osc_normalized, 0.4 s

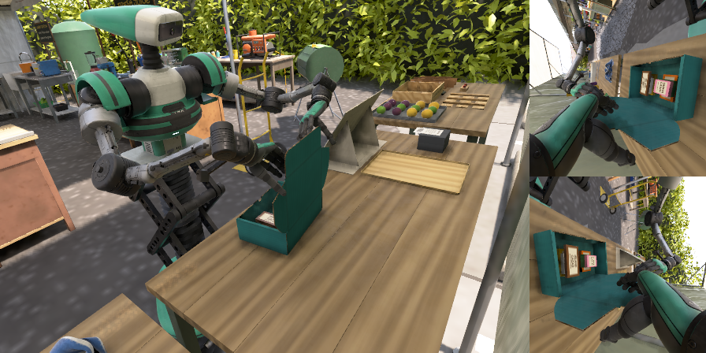R 597 -69 243, 50 39 -77, -62 78 -1, 88, tips 15 -5 124, 21 98 126, 4 98 125, -13 99 122, -27 99 105. L 566 184 245, 58 -27 -77, 42 91 -1, 89, tips 15 5 124, 21 -99 125, 4 -98 126, -12 -99 122, -28 -99 105. Base. Camera 1019 -613 618, -58 67 -46, 78 62 -9

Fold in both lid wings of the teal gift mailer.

[-0.009, 0.013, -0.196, 0.000, 0.006, -0.197, -0.82, 0.000, 0.000, 0.000, 0.000, 0.000, 0.000, 0.000, 0.000, 0.000, 0.000, 0.000, 0.000, 0.000, 0.000, 0.000, 0.000, -0.022, -0.210, 0.002, 0.000, 0.191, -0.84, 0.000, 0.000, 0.000, 0.000, 0.000, 0.000, 0.000, 0.000, 0.000, 0.000, 0.000, 0.000, 0.000, 0.000, 0.000, 0.000, 0.000, 0.000]
